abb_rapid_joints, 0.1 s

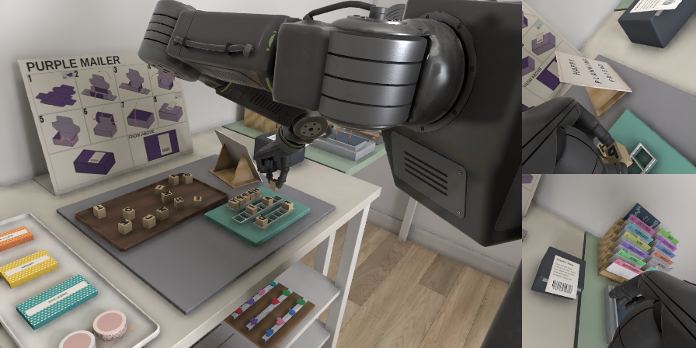R joints 107 43 -107 111 63 -68 76, 553 -135 1050, 0 0 -100, 100 0 0, 81, tips 13 -10 103, 18 89 104, 3 90 105, -11 90 102, -24 88 86. L joints 90 30 -119 116 45 -77 118, 469 99 876, -8 -2 -100, -95 -31 8, 8, tips 12 -25 104, 13 -52 105, 5 -38 53, -9 -36 47, -18 -35 43. Torso joints 748. Base. Camera -247 459 1275, 82 -37 -43, -37 -92 9
T_ROB_R: MoveAbsJ [106.6,42.6,-106.7,110.7,63.3,-68.2,75.6], vmax, fine, tool0;
T_ROB_R: g_MoveTo 80.6;
T_ROB_R: Set_thumb [12.5,-10.3,103.3];
T_ROB_R: Set_index [17.8,89.0,104.3];
T_ROB_R: Set_middle [3.3,89.6,105.3];
T_ROB_R: Set_ring [-10.6,89.9,102.2];
T_ROB_R: Set_little [-23.7,87.8,85.8];
T_ROB_L: MoveAbsJ [89.9,30.2,-118.8,115.5,44.5,-77.1,117.7], vmax, fine, tool0;
T_ROB_L: g_MoveTo 8.0;
T_ROB_L: Set_thumb [12.4,-24.5,104.2];
T_ROB_L: Set_index [13.0,-52.2,105.1];
T_ROB_L: Set_middle [5.4,-38.1,52.8];
T_ROB_L: Set_ring [-8.9,-35.5,47.3];
T_ROB_L: Set_little [-18.4,-35.2,43.1];
Set_torso [747.9];
Set_base [0.0,0.0,0.0];

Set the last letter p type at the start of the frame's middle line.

T_ROB_R: MoveAbsJ [106.5,42.6,-106.7,110.8,63.2,-68.2,75.8], vmax, fine, tool0;
T_ROB_L: MoveAbsJ [92.2,21.2,-124.1,112.4,47.1,-82.0,133.8], vmax, fine, tool0;
T_ROB_L: g_MoveTo 0.0;
T_ROB_L: Set_thumb [14.1,-36.6,100.3];
T_ROB_L: Set_index [14.7,-41.0,101.5];
T_ROB_L: Set_middle [5.4,-38.1,52.7];
T_ROB_L: Set_ring [-9.1,-35.8,47.2];
T_ROB_L: Set_little [-18.1,-35.2,43.1];
Set_torso [748.7];
Set_base [0.0,-0.2,0.0];
